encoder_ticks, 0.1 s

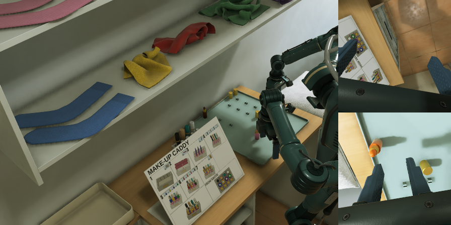R joints 73 136 -102 119 89 -63 37, 100 -560 112, 1 0 -100, 82 58 0, 36. L joints 101 9 -76 100 -76 104 -86, 351 -32 330, 0 0 -100, 0 100 0, 110. Torso joints 404. Base. Camera 799 1001 1362, -8 -79 -61, -98 19 -12
2876,3591,886,3404,3062,1336,2473,36,3197,2151,1188,3187,1182,3228,1071,110,404,0,0,2048

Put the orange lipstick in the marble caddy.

2876,3633,844,3391,3061,1367,2413,36,3198,2150,1189,3185,1183,3229,1070,110,403,0,0,2048
